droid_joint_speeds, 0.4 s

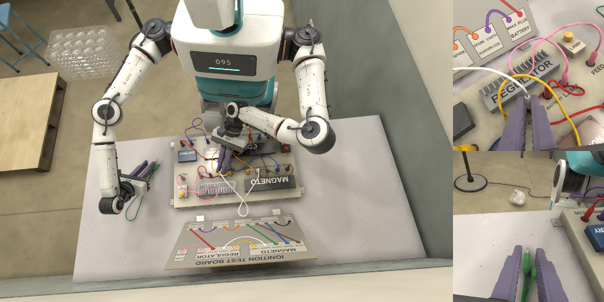R joints 82 25 -118 40 -57 113 15, 409 -307 46, -76 4 -64, 5 100 0, 21. L joints 93 12 -122 131 -152 83 119, 398 1 68, 67 -19 -72, -28 -96 0, 9. Torso joints 339. Base. Camera 666 150 1017, -34 -14 -93, -16 98 -9

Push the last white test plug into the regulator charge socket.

[-0.01, -0.02, 0.00, -0.05, 0.00, 0.02, -0.02, 0.83, -0.10, -0.04, -0.11, -0.13, -0.05, -0.10, 0.02, 1.00, -0.004, 0.000, 0.000, 0.000]
